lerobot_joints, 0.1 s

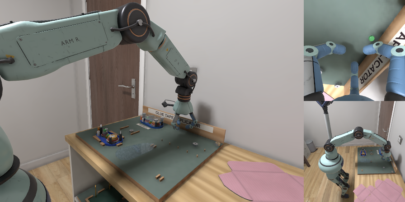R joints 4 55 63 8 49 -7, 671 -17 52, 14 10 -99, 99 -4 13, 40, tips 0 -28 133, 24 14 132, -24 14 133. Torso joints 303. Base. Camera 15 -418 357, 72 66 -23, 68 -73 4
{"j1.pos": 3.6, "j2.pos": 55.0, "j3.pos": 63.0, "j4.pos": 8.4, "j5.pos": 49.0, "j6.pos": -6.7, "grip.pos": 28, "thumb_x.pos": 0.0, "thumb_y.pos": -27.9, "thumb_z.pos": 133.1, "index_x.pos": 24.2, "index_y.pos": 13.8, "index_z.pos": 132.4, "middle_x.pos": -24.2, "middle_y.pos": 14.5, "middle_z.pos": 132.9, "t1.pos": 303.3, "forward.pos": 0.0, "left.pos": 0.0, "turn_left.pos": 0.0}

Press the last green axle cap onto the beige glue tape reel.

{"j1.pos": 3.8, "j2.pos": 59.7, "j3.pos": 52.7, "j4.pos": 2.0, "j5.pos": 60.5, "j6.pos": -2.7, "grip.pos": 32, "thumb_x.pos": 0.0, "thumb_y.pos": -30.7, "thumb_z.pos": 133.0, "index_x.pos": 25.9, "index_y.pos": 14.7, "index_z.pos": 132.4, "middle_x.pos": -25.9, "middle_y.pos": 15.7, "middle_z.pos": 132.9, "t1.pos": 303.3, "forward.pos": 0.2, "left.pos": 0.0, "turn_left.pos": 0.0}
